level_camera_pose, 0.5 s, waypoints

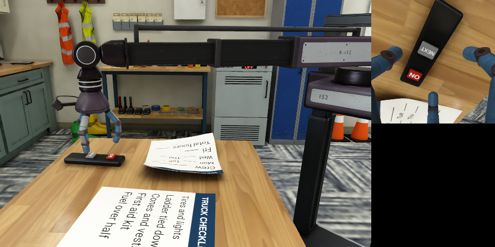R -260 298 743, 0 100 0, 16 0 99, 94, tips 0 -56 147, 47 27 147, -48 28 147. Camera 1260, 0 31 95, 100 -1 0
R435575436500600500516500599094t500500500i500500500m500500500

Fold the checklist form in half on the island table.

R440575424500600499499501600112t500492500i508505500m492504500
